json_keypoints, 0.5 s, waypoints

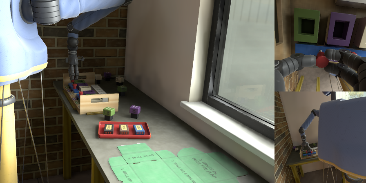R 585 -84 955, -1 0 -100, -71 -71 1, 14, tips 0 -19 157, 15 17 159, -15 19 159. Base. Camera -1278 -1197 1518, 91 31 -28, 33 -94 6
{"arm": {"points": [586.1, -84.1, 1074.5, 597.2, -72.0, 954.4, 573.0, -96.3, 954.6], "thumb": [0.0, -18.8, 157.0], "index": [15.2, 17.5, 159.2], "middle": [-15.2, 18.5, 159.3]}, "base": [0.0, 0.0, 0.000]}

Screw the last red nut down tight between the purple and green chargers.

{"arm": {"points": [584.5, -84.1, 1071.2, 584.8, -73.8, 951.2, 583.3, -94.0, 951.2], "thumb": [0.0, -4.2, 149.5], "index": [15.2, 5.0, 152.9], "middle": [-15.2, 4.6, 152.4]}, "base": [0.0, 0.1, 0.000]}
